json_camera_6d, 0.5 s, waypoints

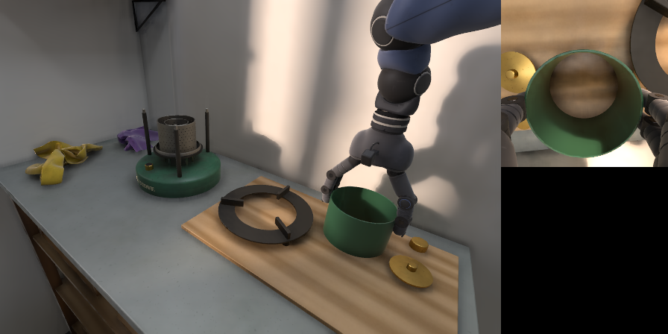R 242 87 546, -6 89 45, -70 -36 62, 131, tips 0 -79 178, 15 74 179, -15 74 178. Camera 1239, 6 -89 -45
{"arm": {"position": [0.242, 0.087, 0.546], "rotation": [-0.712, 0.278, -0.644, -0.699, -0.364, 0.615], "gripper": 0.131, "thumb": [0.000, -0.079, 0.178], "index": [0.015, 0.074, 0.179], "middle": [-0.015, 0.074, 0.178]}}

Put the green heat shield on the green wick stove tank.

{"arm": {"position": [0.243, 0.058, 0.532], "rotation": [-0.709, 0.277, -0.649, -0.702, -0.365, 0.612], "gripper": 0.117, "thumb": [0.000, -0.067, 0.180], "index": [0.015, 0.064, 0.180], "middle": [-0.015, 0.062, 0.179]}}
